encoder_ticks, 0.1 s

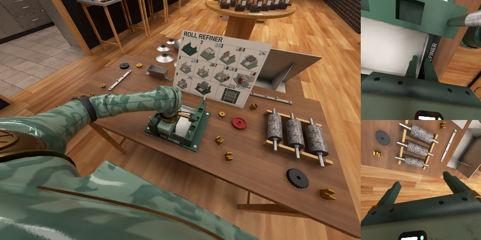R joints 132 65 -102 98 -119 109 -125, 524 -378 1146, 33 0 -94, 79 54 28, 110. L joints 54 42 -63 126 107 -129 29, 374 168 849, 0 -1 -100, -100 0 0, 19. Torso joints 294. Base. Camera 150 29 1319, 53 23 -82, 40 -92 0
3552,2784,892,3167,693,3292,628,110,2662,2526,1336,3479,3260,579,2375,19,294,0,0,2048

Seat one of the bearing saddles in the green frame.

3552,2784,892,3167,693,3291,628,110,2699,2529,1325,3488,3300,569,2405,19,294,0,0,2048
